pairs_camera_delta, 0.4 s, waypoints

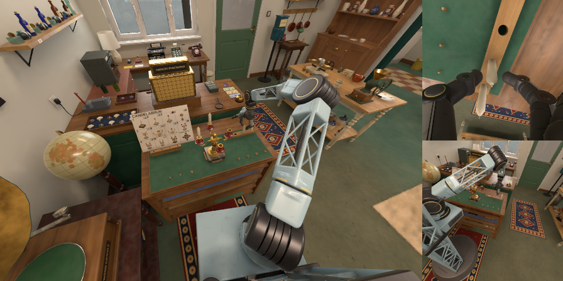R 278 -123 1163, 0 66 75, -55 -63 55, 33, tips 0 -29 175, 30 124 157, 0 27 178, -30 124 157. Base. Head -8 49. Camera 909, 0 -66 -75

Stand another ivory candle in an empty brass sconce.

position x=+0 y=+14 z=+17 rotation rx=-0.2 ry=+0.0 rz=-0.1 grip=-6 thumb thumb_x=+0 thumb_y=+3 thumb_z=+0 index index_x=+0 index_y=+0 index_z=+0 middle middle_x=+0 middle_y=-4 middle_z=-1 ring ring_x=+0 ring_y=+0 ring_z=+0 | base forward=+0 left=+0 turn_left=+0.0 | head pan=-0.1 tilt=+0.0
